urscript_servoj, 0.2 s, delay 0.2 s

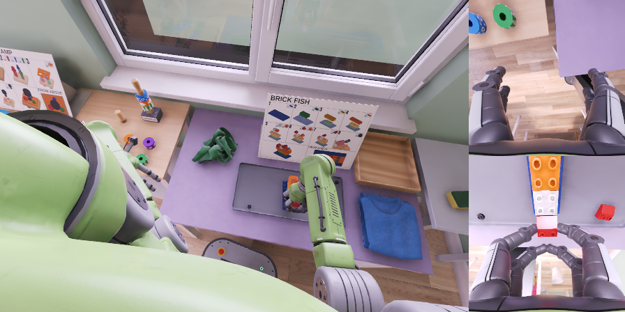R joints -15 -38 81 39 37 -113 128, 364 -119 99, -17 -5 -98, 25 -97 0, 25, tips 18 -20 146, 18 22 146, -18 5 141, -18 -6 141. L joints 58 -48 76 76 48 -131 80, 234 445 197, 0 0 -100, 0 -100 0, 126, tips 18 74 147, 18 -74 147, -18 -74 147, -18 74 147. Torso joints 827. Base. Camera 92 23 894, 43 16 -89, 35 -94 0
servoj([-0.2691, -0.6581, 1.4162, 0.6810, 0.6465, -1.9712, 2.2381]) # right
rq_move(204) # right
set_thumb([0.018, -0.020, 0.146]) # right
set_index([0.018, 0.022, 0.146]) # right
set_middle([-0.018, 0.005, 0.141]) # right
set_ring([-0.018, -0.006, 0.141]) # right
servoj([1.0156, -0.8367, 1.3259, 1.3276, 0.8343, -2.2904, 1.3897]) # left
rq_move(0) # left
set_thumb([0.018, 0.074, 0.147]) # left
set_index([0.018, -0.074, 0.147]) # left
set_middle([-0.018, -0.074, 0.147]) # left
set_ring([-0.018, 0.074, 0.147]) # left
set_torso([0.827])
set_base([0.000, 0.000, 0.0000])

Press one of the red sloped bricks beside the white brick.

servoj([-0.2749, -0.6616, 1.4079, 0.6937, 0.6280, -1.9468, 2.2321]) # right
rq_move(235) # right
set_thumb([0.018, 0.000, 0.137]) # right
set_index([0.018, -0.009, 0.133]) # right
set_middle([-0.018, -0.007, 0.135]) # right
set_ring([-0.018, 0.006, 0.135]) # right
